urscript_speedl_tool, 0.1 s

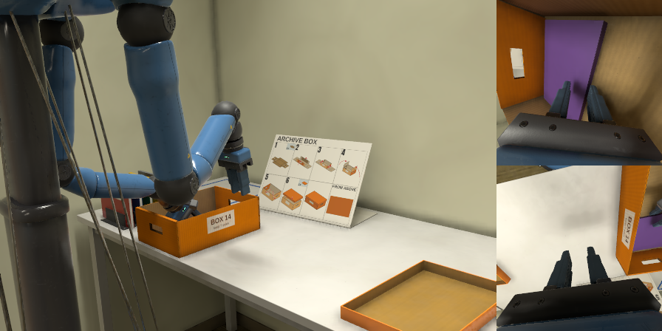R -42 405 1484, 13 98 12, -68 0 73, 30. L -193 583 1700, 49 74 45, -54 67 -51, 32. Base. Camera 617, -1 22 98, 100 5 0

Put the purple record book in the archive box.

speedl(in_tool([0.000, 0.000, 0.000, 0.00, 0.00, 0.00]), a=5) # right
rq_move(175) # right
speedl(in_tool([-0.004, -0.107, -0.221, -0.45, 0.00, 0.00]), a=5) # left
rq_move(168) # left
set_base([0.000, 0.000, 0.00])
